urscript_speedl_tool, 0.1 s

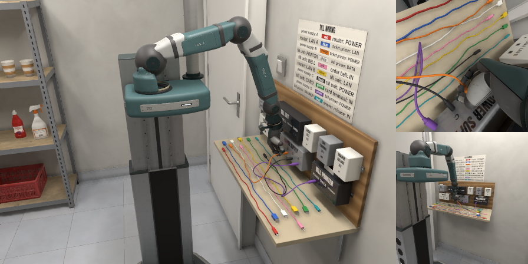R 349 712 1277, 42 75 -50, -17 61 77, 0, tips 18 37 106, 19 55 108, 7 44 64. Base. Camera 1664, -1 41 91, 100 3 0

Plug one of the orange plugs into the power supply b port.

speedl(in_tool([0.000, 0.000, 0.000, 0.00, 0.00, 0.00]), a=5)
rq_move(225)
set_thumb([0.002, -0.014, 0.013])
set_index([-0.001, 0.029, 0.008])
set_middle([0.000, 0.006, -0.026])
set_base([0.000, 0.000, 0.00])
